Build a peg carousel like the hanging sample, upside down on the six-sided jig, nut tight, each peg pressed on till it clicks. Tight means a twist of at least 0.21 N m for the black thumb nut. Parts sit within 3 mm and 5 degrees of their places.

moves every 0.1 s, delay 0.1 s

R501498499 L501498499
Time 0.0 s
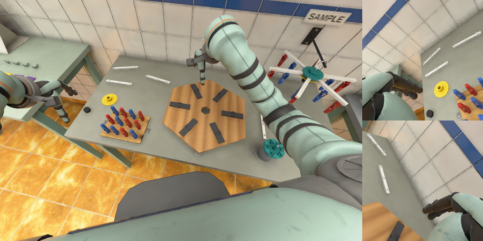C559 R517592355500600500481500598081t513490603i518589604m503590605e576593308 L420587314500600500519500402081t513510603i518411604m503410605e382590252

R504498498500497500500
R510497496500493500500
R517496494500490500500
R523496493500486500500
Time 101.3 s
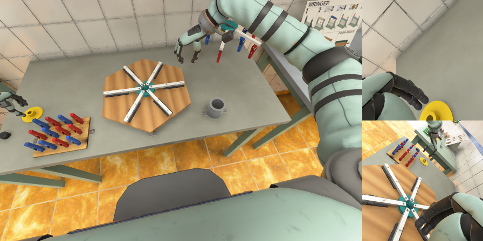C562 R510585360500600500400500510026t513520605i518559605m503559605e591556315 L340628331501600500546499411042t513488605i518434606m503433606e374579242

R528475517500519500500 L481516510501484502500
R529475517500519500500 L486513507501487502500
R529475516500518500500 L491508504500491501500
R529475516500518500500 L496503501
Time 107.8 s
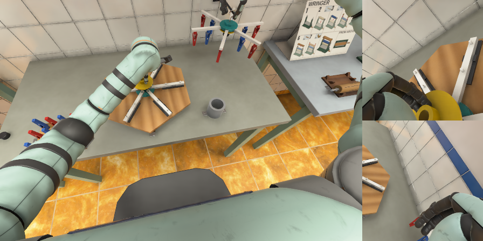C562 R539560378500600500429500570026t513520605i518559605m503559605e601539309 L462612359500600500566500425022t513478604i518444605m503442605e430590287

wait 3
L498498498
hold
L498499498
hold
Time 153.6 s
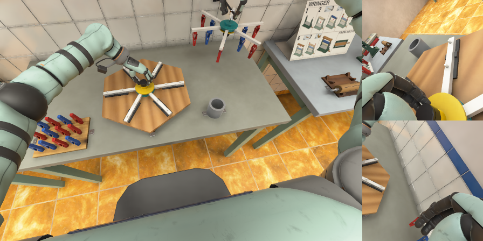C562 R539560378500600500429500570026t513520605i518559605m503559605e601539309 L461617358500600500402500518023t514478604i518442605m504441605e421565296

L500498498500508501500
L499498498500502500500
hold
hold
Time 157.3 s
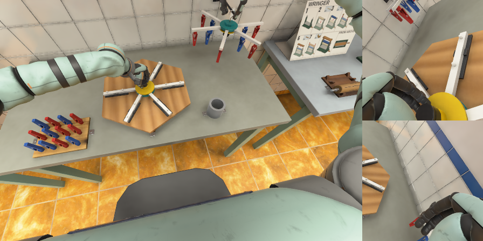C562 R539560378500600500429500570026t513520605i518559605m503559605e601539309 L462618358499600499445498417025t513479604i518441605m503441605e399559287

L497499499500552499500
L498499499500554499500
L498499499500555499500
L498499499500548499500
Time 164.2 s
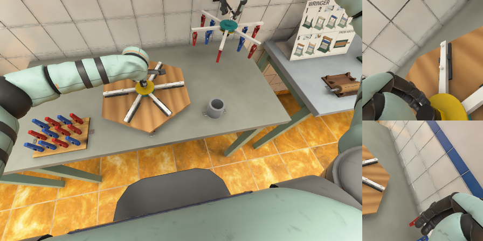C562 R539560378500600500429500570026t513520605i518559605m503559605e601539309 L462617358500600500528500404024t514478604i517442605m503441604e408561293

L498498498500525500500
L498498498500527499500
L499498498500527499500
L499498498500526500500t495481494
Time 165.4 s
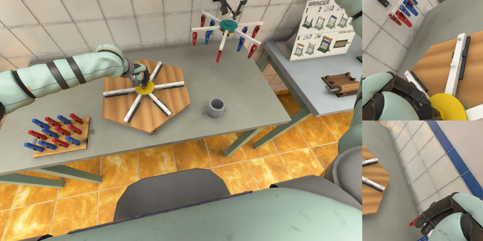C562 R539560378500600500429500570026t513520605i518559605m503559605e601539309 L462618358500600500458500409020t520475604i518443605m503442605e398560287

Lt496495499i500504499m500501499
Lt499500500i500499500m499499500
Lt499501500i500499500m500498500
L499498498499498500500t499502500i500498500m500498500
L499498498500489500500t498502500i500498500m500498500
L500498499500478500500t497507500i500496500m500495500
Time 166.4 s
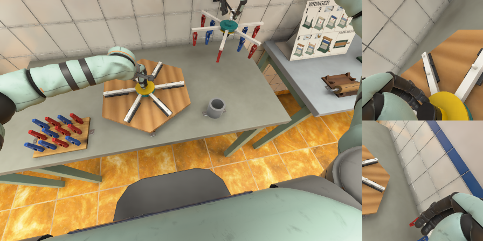C562 R539560378500600500429500570026t513520605i518559605m503559605e601539309 L462618358501600499516499401036t516484604i518436605m503435605e408561292

L500498500500452501500t498500500
L500498499501454501500t498497500i500503500m500503500
L500499498500461501500t499496500i500502500m500501500
L500498499500472501500t500489498i500506499m500503499
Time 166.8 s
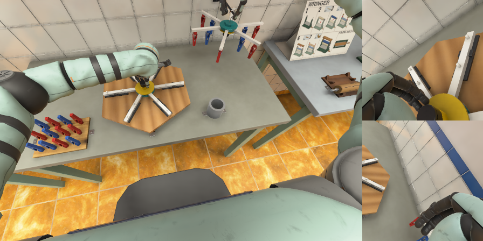C562 R539560378500600500429500570026t513520605i518559605m503559605e600539309 L462617359501600500577499436034t513484604i518438605m503437605e423561298

L499498498500485501500t500499500i500501500m500501500
L499498498500495501500t500493498i500505499m500504499
Lt501492498i500506499m500504499
Lt501489498i500507499m500504499
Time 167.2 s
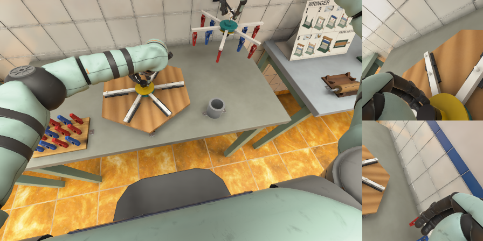C562 R539560378500600500429500570026t513520605i518559605m503559605e600539309 L462617359500600500588500452027t513480604i518441605m503440605e427560299

Lt501483495i499510497m500506498
L499498499500501500500t502480494i499512497m500506498
L499498498500507500500t501482495m500506499
L499498498500514500500t501486496i500509498m500505499
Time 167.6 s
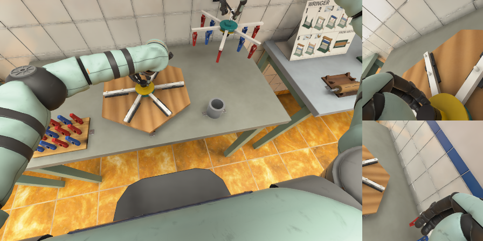C562 R539560378500600500429500570026t513520605i518559605m503559605e600539309 L462617359500600500586500448024t514479604i518442605m503441605e426560299

L499498498500520499500e483500496
L500498498500525499500t499483495i500511497
L500498498500527500500t498481494i499512497m501506498
L499498498500527500500t497480493i499513496m501507498
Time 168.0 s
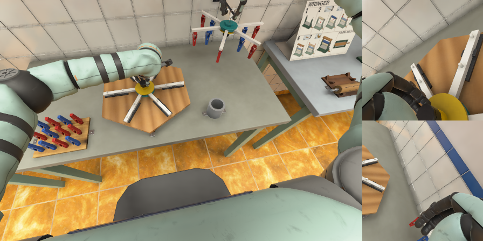C562 R539560378500600500429500570026t513520605i518559605m503559605e601540309 L462618359500600500562500422022t517477604i518443605m503442605e417561296

L499498498500527499500
L499498498500525499500t494481494
L499498498500520499500t492482494
L499498498500516499500
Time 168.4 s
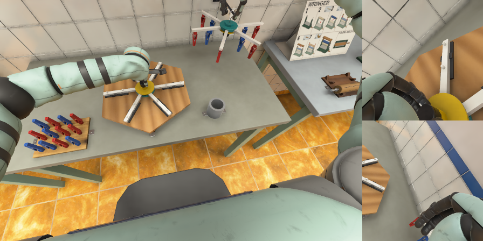C562 R539560378500600500429500570026t513520605i518559605m503559605e601540309 L463618359500600500531500405020t521475603i517443605m503443605e409562293

L499498498500509500500t489483494
Lt487483493
hold
Lt485483493
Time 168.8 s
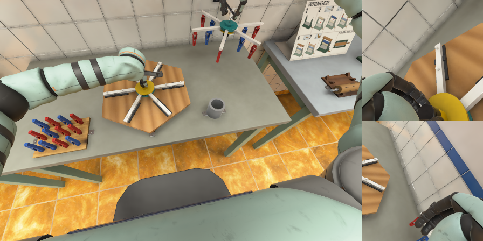C562 R539560378500600500429500570026t513520605i518559605m503559605e601540309 L462618358499600500524500403019t521475603i517443605m502443605e407562292

Lt493487496i500510497m501504498
Lt496496499i500503499m500501499
L499497498t500501500i500499500m500499500
Li500499500m500499500
Lt499502500i500499500m500498500
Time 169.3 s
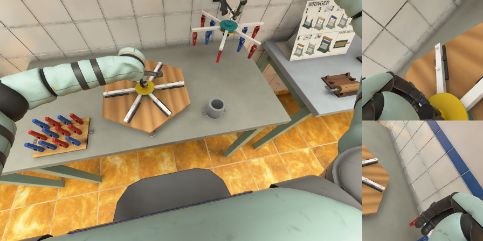C562 R539560378500600500429500570026t513520605i518559605m503559605e601540309 L462618358500600500524500403022t523476603i517441605m502442605e407562292

Lt499502500i500498500m500498500
Lt499504500i500497500m500496500
Lt499504500i500497500
Lt498504500m500498500
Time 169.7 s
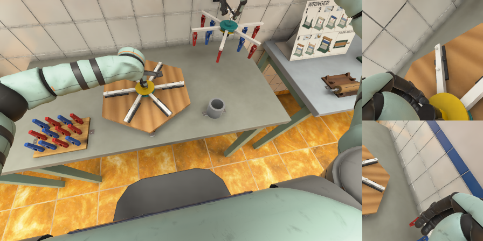C562 R539560378500600500429500570026t513520605i518559605m503559605e601540309 L462617358500600500524500403030t522480603i517438605m502438605e407562292

Lt495503501i501500500m501499500
L500497499t494505501i501498500m501497500
L500487499t494507501i501496501m501495501
L499476498t496505500i500496500
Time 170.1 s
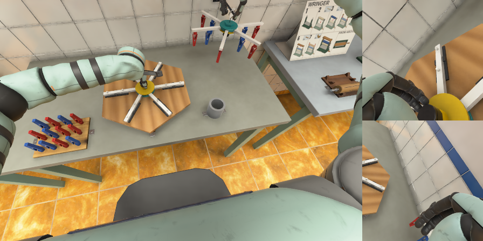C562 R539560378500600500429500570026t513520605i518559605m503559605e601540309 L463615359500600500524500403038t516486604i518435605m503435605e407561292

L499474498t497503500i500497500
L500477499
L499486499t499501500
hold
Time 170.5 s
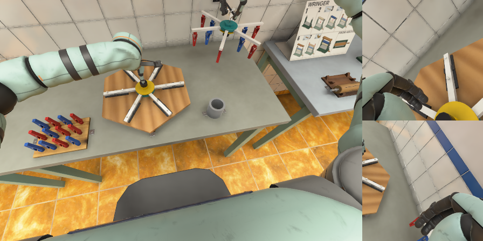C562 R539560378500600500429500570026t513520605i518559605m503559605e601540309 L462607358500600500524500403043t513489604i518433605m503433606e406556293

hold
hold
B501496500
B504486500
B509472501
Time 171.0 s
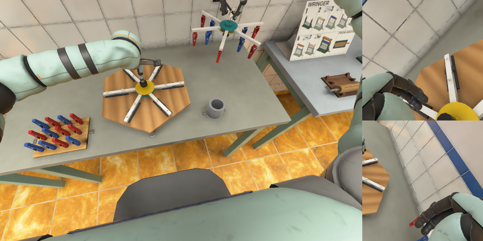C562 R539560378500600500429500570026t513520605i518559605m503559605e603540310 L463606359500600500524500403044t513489604i518432605m503433606e409556294

B512459501
L508499503 B514451501
B516448502
B515450502
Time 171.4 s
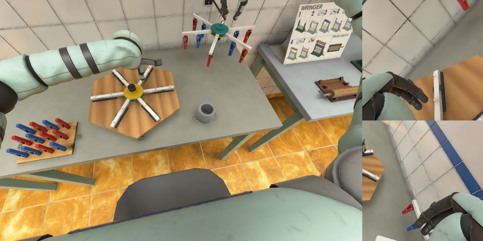C562 R540560378500600500429500570026t513520605i518559605m503559605e603540311 L463606359500600500523500403044t513489604i518432605m503433606e409556294

B512457501
B509469500
B505484500
R494496496501500499500
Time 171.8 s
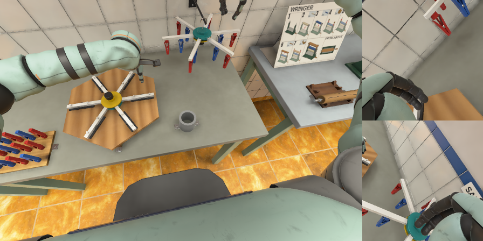C562 R538561377499600500429500570026t513520605i518559605m503559605e598539308 L461606358499600500524500403044t513489604i518432605m503433606e403556291

hold
hold
hold
hold
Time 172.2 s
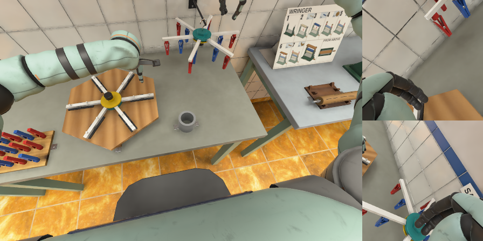C562 R539560378500600500429500570026t513520605i518559605m503559605e602540310 L463606359500600500524500403044t513489604i518432605m503433606e407556293

hold
hold
hold
hold
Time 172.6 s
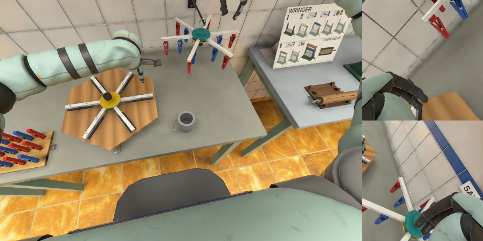C562 R539560378500600500429500570026t513520605i518559605m503559605e600540309 L462606358500600500524500403044t513489604i518432605m503433606e406556292

hold
Lt500501500i500498500m500501499
Lt500506501i499493501m500511494
Lt500514501i497485501m501525481
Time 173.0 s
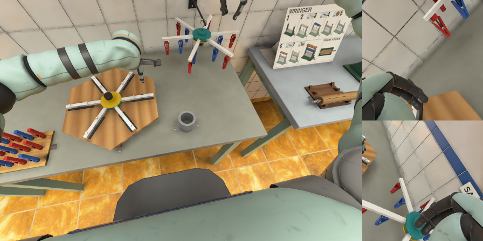C562 R539560378500600500429500570026t513520605i518559605m503559605e601540309 L462606358500600500524500403044t513489604i518431605m503434605e406556293

Lt500518499i496482499m502527466
Lt500515498i496487498m501518468
hold
Lm500502492
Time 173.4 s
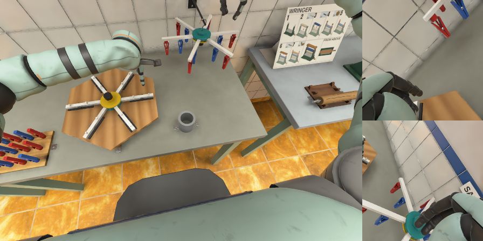C562 R539560378500600500429500570026t513520605i518559605m503559605e601540309 L462606358500600500524500403057t513508604i513413604m505463570e406556293

Lm500500495
hold
hold
hold
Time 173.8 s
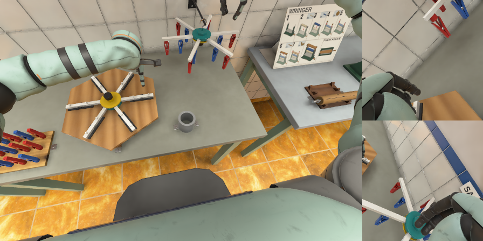C562 R539560378500600500429500570026t513520605i518559605m503559605e601540309 L462606358500600500524500403060t513510603i513411604m505463563e406556293

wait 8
Le502517498
L500498499e505535495
Le508542493
Le512543492
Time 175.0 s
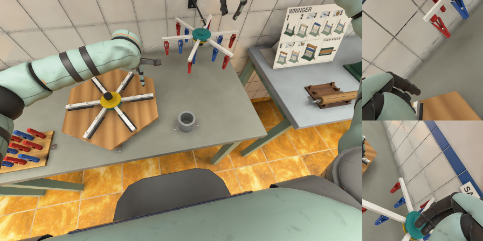C562 R539560378500600500429500570026t513520605i518559605m503559605e601540309 L463606359500600500523500403060t513510603i513411604m505463563e408567291

Le517542490
Le521540490
Le521533491
L499500498
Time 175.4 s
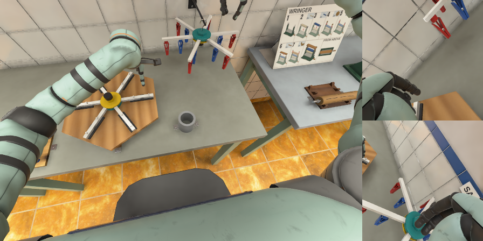C562 R539560378500600500429500570026t513520605i518559605m503559605e601540309 L463606359500600500523500403060t513510603i513411604m505463563e416584287

hold
hold
hold
hold
hold
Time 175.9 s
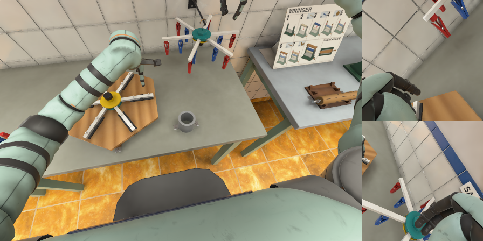C562 R539560378500600500429500570026t513520605i518559605m503559605e601540309 L462606358500600500524500403060t513510603i513411604m505463563e416585286

hold
L491491492t500499500i500503501
L481485484t500494501i500512502
L469487476t500489501i500517501
L460492469500501500500t500485501i500514501
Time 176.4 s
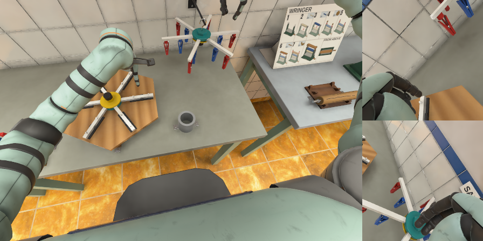C562 R539560378500600500429500570026t513520605i518559605m503559605e600540309 L454602353500600501524501403049t513504604i513423606m505463563e409586282

L456497466t500488500i500511500
L455500466t500489500i500512500
L456501466t500488500i500511500
L457503466499501500500t500489500i500505500e468503459
